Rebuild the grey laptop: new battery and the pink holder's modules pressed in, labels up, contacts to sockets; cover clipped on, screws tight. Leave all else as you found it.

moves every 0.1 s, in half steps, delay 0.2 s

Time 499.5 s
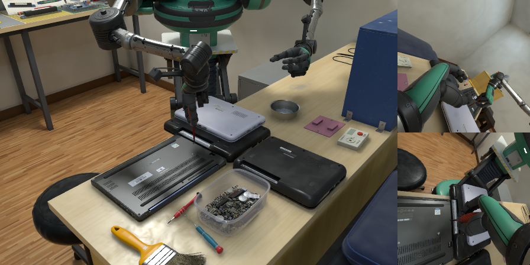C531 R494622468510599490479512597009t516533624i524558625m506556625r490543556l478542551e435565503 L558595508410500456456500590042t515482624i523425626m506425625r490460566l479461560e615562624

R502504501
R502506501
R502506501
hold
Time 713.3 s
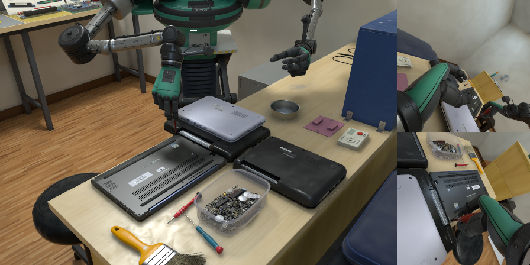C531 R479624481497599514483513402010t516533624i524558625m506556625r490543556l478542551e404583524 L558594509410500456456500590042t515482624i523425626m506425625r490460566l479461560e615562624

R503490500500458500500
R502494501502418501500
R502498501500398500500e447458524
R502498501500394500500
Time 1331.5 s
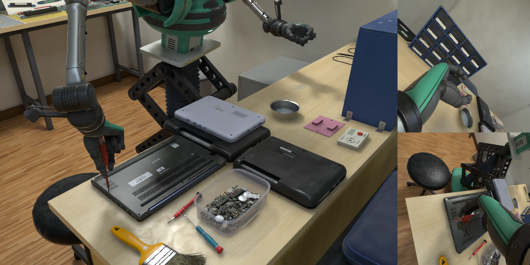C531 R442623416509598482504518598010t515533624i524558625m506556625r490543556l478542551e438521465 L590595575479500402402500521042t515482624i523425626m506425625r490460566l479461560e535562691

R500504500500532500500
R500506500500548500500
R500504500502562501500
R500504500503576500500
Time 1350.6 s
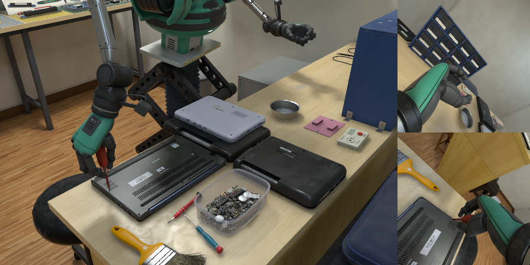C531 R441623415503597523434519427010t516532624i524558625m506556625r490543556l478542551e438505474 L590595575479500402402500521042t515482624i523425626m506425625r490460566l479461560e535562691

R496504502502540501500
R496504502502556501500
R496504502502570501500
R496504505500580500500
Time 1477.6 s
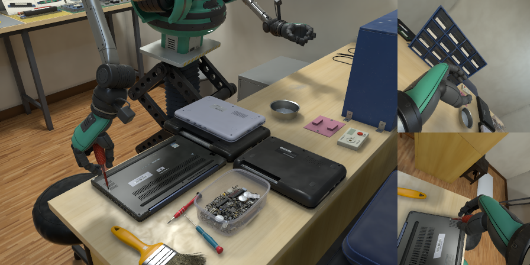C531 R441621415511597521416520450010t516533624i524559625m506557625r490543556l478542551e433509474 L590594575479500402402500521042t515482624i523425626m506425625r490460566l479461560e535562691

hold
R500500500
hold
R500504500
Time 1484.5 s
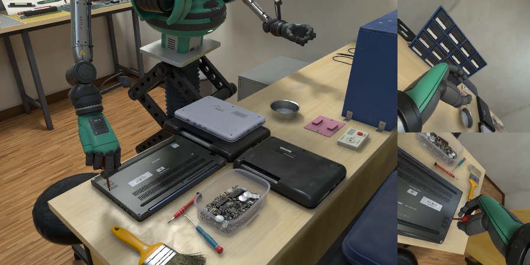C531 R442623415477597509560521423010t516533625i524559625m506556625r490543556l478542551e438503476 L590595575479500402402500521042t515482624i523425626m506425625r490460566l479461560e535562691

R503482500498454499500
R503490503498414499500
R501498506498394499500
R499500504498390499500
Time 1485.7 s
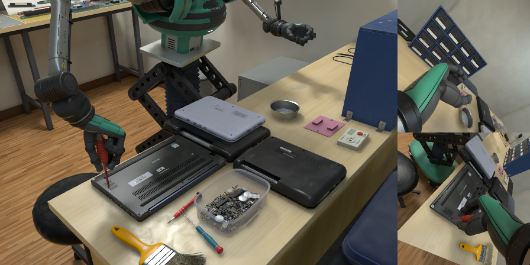C531 R442621416499597476559520578010t516533625i524559626m506557625r490543556l478542551e430517471 L590594575478500402402500522042t515482624i523425626m506425625r490460566l479461560e535562691

R496500499499390502500
R494498498499388502500
R497500497499388502500
R498500496499390502500
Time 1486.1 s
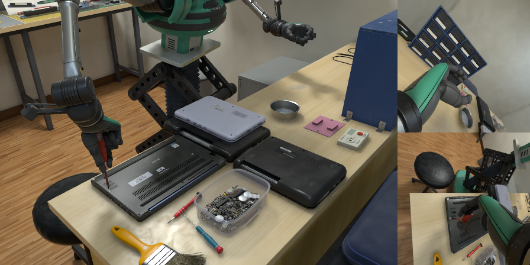C531 R442621416517597482484521596010t516533625i524559626m506557625r490543556l478542551e432521468 L590594575479500402402500521042t515482624i523425626m506425625r490460566l479461560e535562691

R498500496499390502500
R499498494498390499500
R501498496498388499500
R500498497497388500500
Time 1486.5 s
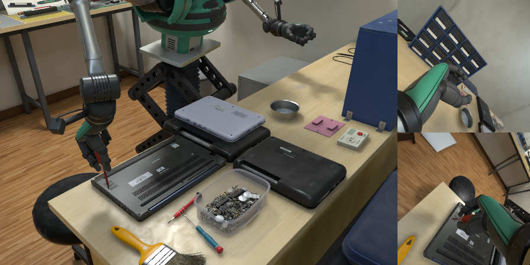C531 R441621416524597500419521554010t516533625i524559626m506557625r490543556l478542551e433519468 L590594575479500402402500521042t515482624i523425626m506425625r490460566l479461560e535562691

R503500497497390500500
R503500497497390500500
R504502498497390500500
R503500500497398500500
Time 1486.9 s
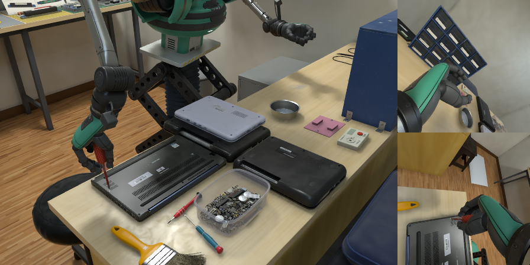C531 R441621415518597517405521478010t516533625i524559626m506557625r490543556l478542551e433513472 L590594575479500402402500521042t515482624i523425626m506425625r490460566l479461560e535562691

R503500500497436500500
R502500501498476499500
hold
hold
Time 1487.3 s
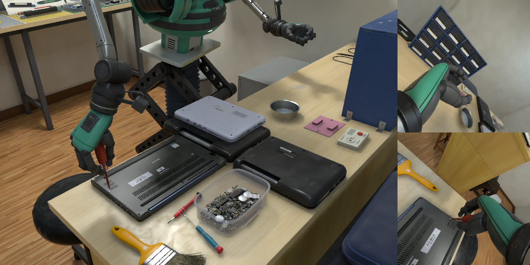C531 R441621415505597523434521428010t516533625i524559626m506557625r490543556l478542551e432507476 L590594575479500402402500521042t515482624i523425626m506425625r490460566l479461560e535562691

R498502499
R497506497
R497506497t501517494
hold
R500502500
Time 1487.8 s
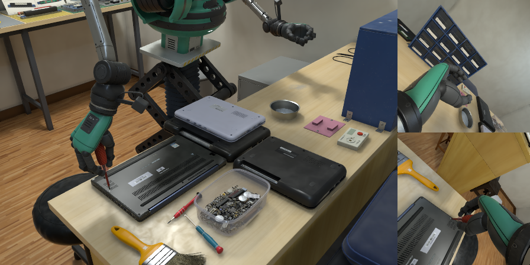C531 R441622415505597523434521428010t516533625i524559626m506557625r490543556l478542551e432507476 L590595575479500402402500521042t515482624i523425626m506425625r490460566l479461560e535562691

R502504501
hold
R500502500
hold
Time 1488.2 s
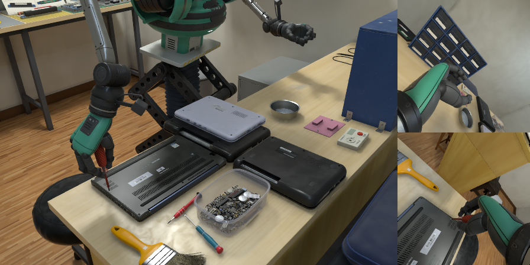C531 R441623415505597523434521428010t516533624i524559626m506557625r490543556l478542551e432508475 L590595575479500402402500521042t515482624i523425626m506425625r490460566l479461560e535562691

hold
R500500500500502500500
R499502502500514500500
R499504502502532501500
R497504503502548501500
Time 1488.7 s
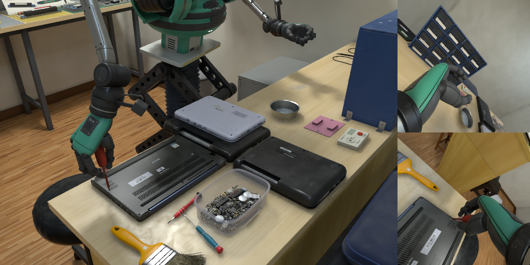C531 R441623415506597523433521429010t516533624i524559626m506557625r490543556l478542551e432508475 L590595575479500402402500521042t515482624i523425626m506425625r490460566l479461560e535562691

R499504504500562500500
R499504504500576500500
R499504504502586501500
R498506506503588500500
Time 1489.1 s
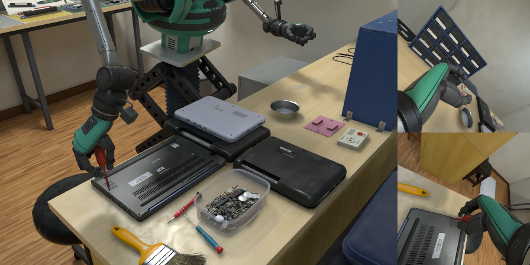C531 R441623415514597519411520459010t516533624i524559626m506557625r490543556l478542551e433510473 L590595575479500402402500521042t515482624i523425626m506425625r490460566l479461560e535562691

R499506504503584500500
R499504504503574500500
R499504504502558501500
R500504503500534500500
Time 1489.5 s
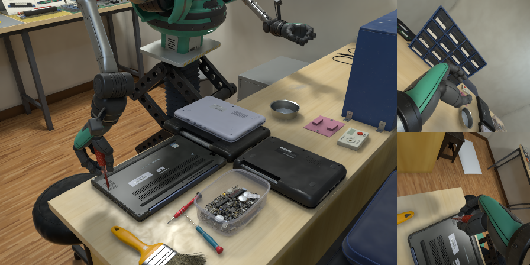C531 R441623416522597508404520518010t516533624i524559625m506556625r490543556l478542551e434516470 L590595575479500402402500521042t515482624i523425626m506425625r490460566l479461560e535562691

hold
hold
R500504500502502501500
R500506500502516501500
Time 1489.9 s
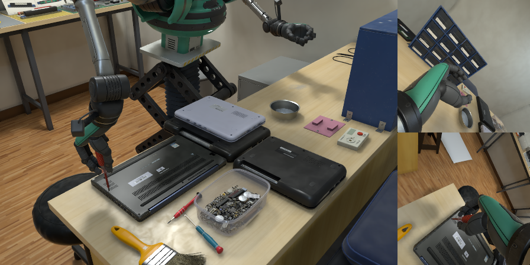C531 R441623416523597503409521537010t516533624i524559625m506556625r490543556l478542551e434518469 L590595575479500402402500521042t515482624i523425626m506425625r490460566l479461560e535562691

R500506500501532498500
R502504501501548498500
R502504501502562501500
R502506501502576501500
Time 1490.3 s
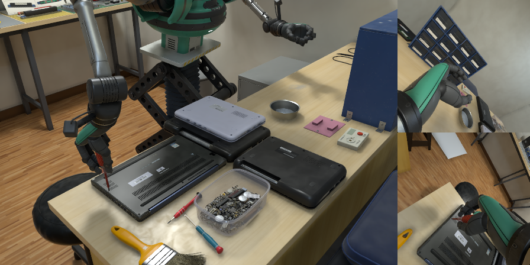C531 R441623416524597499416521551010t516533624i524559625m506557625r490543556l478542551e433519468 L590595575479500402402500521042t515482624i523425626m506425625r490460566l479461560e535562691

R503506503500586500500
R503506503500588500500
R503504500503586500500
R503504500503574500500t503516494
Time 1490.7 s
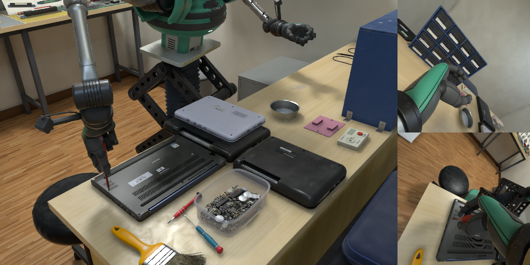C531 R442623416519597487456520587010t515533624i524559625m506557625r490543556l478542551e433522467 L590595575479500402402500521042t515482624i523425626m506425625r490460566l479461560e535562691

R503506500500558500500
R500506500500534500500
hold
hold
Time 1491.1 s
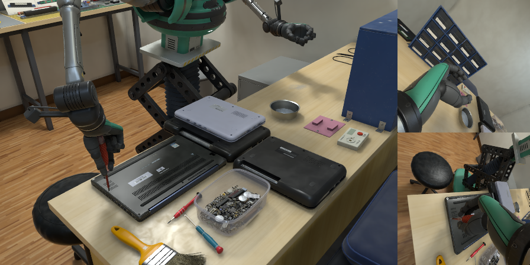C531 R442623416511597480502520598010t516533624i524559625m506556625r490543556l478542551e432523467 L590595575479500402402500521042t515482624i523425626m506425625r490460566l479461560e535562691

hold
R500504500500508500500
R500504500500524500500
R501506498500540500500
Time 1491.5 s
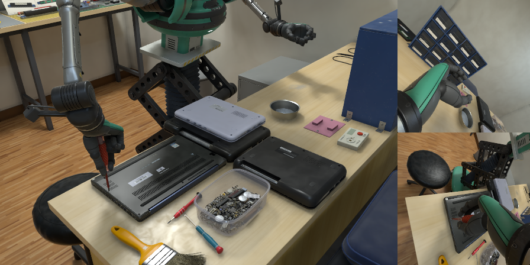C531 R442623416510597480505520598010t516533624i524559625m506556625r490543556l478542551e432523467 L590595575479500402402500521042t515482624i523425626m506425625r490460566l479461560e535562691

R503506497500554500500
R501504498500570500500
R501504498500582500500
R503504497503588500500
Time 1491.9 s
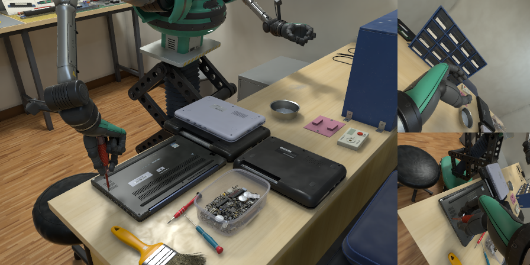C531 R442623416503597477535520591010t516533624i524559625m506556625r490543556l478542551e431522468 L590595575479500402402500521042t515482624i523425626m506425625r490460566l479461560e535562691

R503504497501588498500
R501506498500580500500
R498506499500568500500
R498504499500546500500
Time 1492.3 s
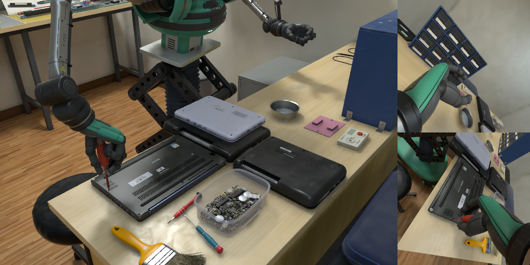C531 R442623415490597480582520554010t516533624i524559625m506556625r490543556l478542551e430518471 L590595575479500402402500521042t515482624i523425626m506425625r490460566l479461560e535562691

R500504500500522500500
hold
hold
R498506499500502500500
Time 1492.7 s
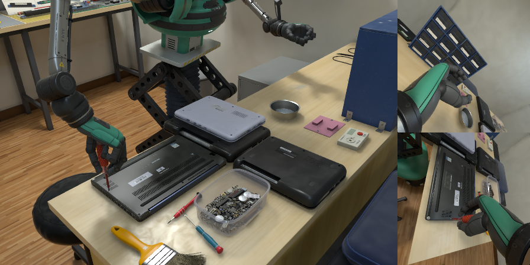C531 R442623415484597483593520530010t516533624i524559625m506556625r490543556l478542551e430514473 L590595575479500402402500521042t515482624i523425626m506425625r490460566l479461560e535562691

R498504499501516498500
R498504499503532500500
R500506497502548501500
R500506497502562501500
